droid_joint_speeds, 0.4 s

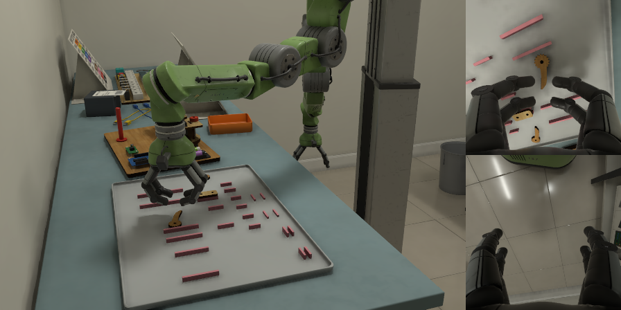R joints 92 2 -12 71 160 72 60, 71 -457 519, 0 0 -100, 99 13 0, 126, tips 18 -74 147, 18 74 147, -18 74 147, -18 -74 147. L joints 47 17 53 27 139 121 -92, 443 580 860, 0 0 -100, 100 -7 0, 23, tips 19 20 130, 18 -20 130, -18 -20 130, -18 19 130. Torso joints 704. Base. Camera 246 1480 1314, 8 -93 -36, -100 -7 -3

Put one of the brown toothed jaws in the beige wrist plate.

[0.00, 0.00, 0.00, 0.00, 0.00, 0.00, 0.00, 0.00, 0.000, 0.000, 0.000, 0.000, 0.000, 0.000, 0.000, 0.000, 0.000, 0.000, 0.000, 0.000, 0.00, 0.01, -0.10, 0.01, 0.06, -0.11, 0.02, 0.81, 0.000, 0.000, 0.000, 0.000, 0.000, 0.000, 0.000, 0.000, 0.000, 0.000, 0.000, 0.000, 0.000, 0.000, 0.000, 0.000]
